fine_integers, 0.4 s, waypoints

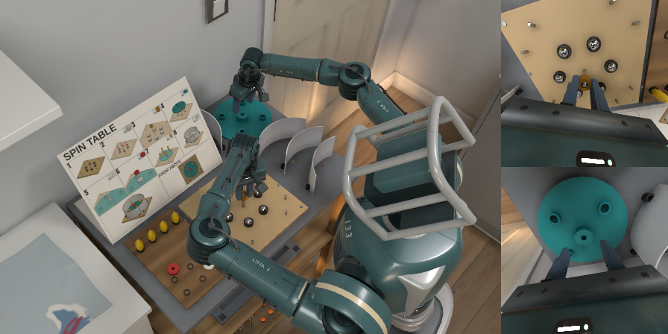R 648 -337 76, 17 -3 -98, 17 99 0, 56. L 452 -44 78, 0 0 -100, 62 79 0, 22. Base. Camera 12 646 1282, 31 -52 -80, -84 -54 2
64775,-33685,7642,2563,29572,-216,5645,45210,-4426,7835,-10247,-29678,-66,2158,0,0,0

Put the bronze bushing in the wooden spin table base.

64801,-33709,7662,2563,29572,-217,5645,45207,-4352,4167,-13513,-28336,-59,1629,-23,16,-3
